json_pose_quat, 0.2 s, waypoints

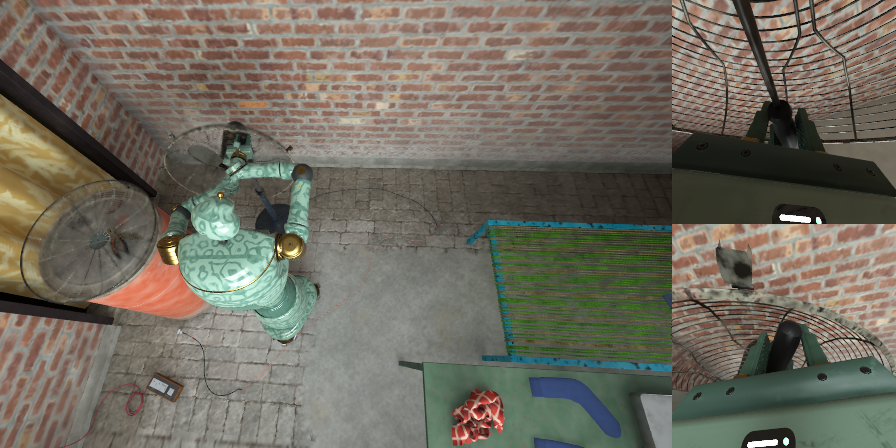R 594 10 1279, 99 1 -12, 1 -100 2, 41. L 592 33 1238, 87 -29 41, -12 67 73, 34. Base. Camera -341 -459 2359, 40 3 -91, -1 -100 -4
{"right": {"position": [0.594, 0.010, 1.279], "rotation": [0.004, 0.747, 0.011, 0.665], "gripper": 0.041}, "left": {"position": [0.592, 0.033, 1.238], "rotation": [0.800, 0.319, 0.441, 0.252], "gripper": 0.034}, "base": [0.000, 0.000, 0.000]}

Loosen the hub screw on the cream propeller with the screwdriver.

{"right": {"position": [0.594, 0.013, 1.277], "rotation": [0.011, 0.748, 0.034, 0.663], "gripper": 0.031}, "left": {"position": [0.593, 0.035, 1.235], "rotation": [0.794, 0.331, 0.430, 0.273], "gripper": 0.025}}
